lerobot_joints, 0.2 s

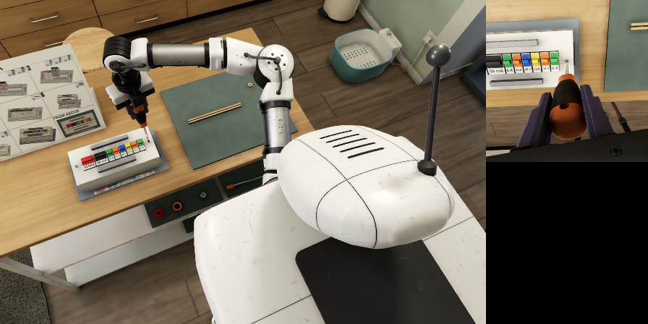R joints 26 110 -87 97 -68 91 60, 701 210 242, -3 -1 -100, 20 -98 0, 31. Torso joints 644. Base. Camera 74 230 1118, 38 -24 -89, -40 -91 8
{"j1.pos": 26.1, "j2.pos": 110.4, "j3.pos": -87.4, "j4.pos": 96.5, "j5.pos": -68.2, "j6.pos": 91.2, "j7.pos": 59.6, "grip.pos": 28, "t1.pos": 644.4, "forward.pos": 0.0, "left.pos": 0.0, "turn_left.pos": 0.0}

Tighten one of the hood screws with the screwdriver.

{"j1.pos": 27.0, "j2.pos": 111.0, "j3.pos": -88.0, "j4.pos": 97.1, "j5.pos": -67.3, "j6.pos": 89.8, "j7.pos": 90.0, "grip.pos": 19, "t1.pos": 643.9, "forward.pos": -0.1, "left.pos": 0.0, "turn_left.pos": 0.0}
